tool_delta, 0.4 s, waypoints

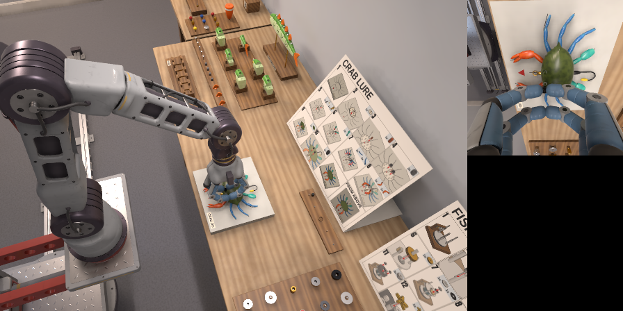R -11 867 478, 5 99 -15, 95 0 31, 4, tips 18 -11 131, 18 10 131, -18 7 130, -18 -6 130. Camera 929, 1 82 58, 100 -1 0

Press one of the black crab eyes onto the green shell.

R500501503500500500496t500503498i500496498m500498499r500503499
